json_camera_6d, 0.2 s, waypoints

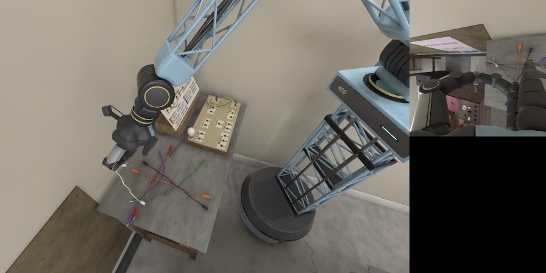R -259 76 572, -52 69 51, 28 -43 86, 5, tips 0 -17 158, 30 106 172, 0 11 160, -30 94 176. Base. Camera 1732, 6 -61 -79
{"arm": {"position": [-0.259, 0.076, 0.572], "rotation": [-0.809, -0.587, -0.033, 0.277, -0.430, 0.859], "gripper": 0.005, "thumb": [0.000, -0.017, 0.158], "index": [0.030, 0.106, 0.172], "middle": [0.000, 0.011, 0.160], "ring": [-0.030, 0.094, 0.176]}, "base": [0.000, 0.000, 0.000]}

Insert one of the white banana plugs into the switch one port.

{"arm": {"position": [-0.253, 0.064, 0.574], "rotation": [-0.798, -0.601, -0.040, 0.278, -0.427, 0.861], "gripper": 0.000, "thumb": [0.000, -0.014, 0.156], "index": [0.030, 0.108, 0.170], "middle": [0.000, 0.005, 0.157], "ring": [-0.030, 0.094, 0.176]}, "base": [0.000, 0.000, 0.000]}
